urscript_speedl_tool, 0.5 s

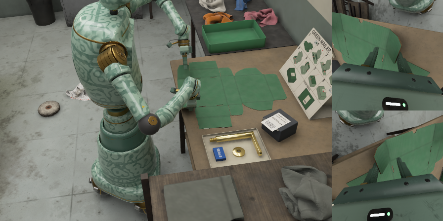R 49 1220 1426, -1 89 46, -3 -46 89, 50. L 37 1220 1752, 3 88 -47, -3 47 88, 50. Base. Camera 1282, -4 66 75, 100 6 0

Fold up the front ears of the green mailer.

speedl(in_tool([0.001, 0.136, 0.041, 0.07, 0.01, 0.00]), a=5) # right
rq_move(139) # right
speedl(in_tool([-0.001, -0.135, 0.040, -0.07, 0.01, -0.01]), a=5) # left
rq_move(138) # left
set_base([0.000, 0.000, 0.000])
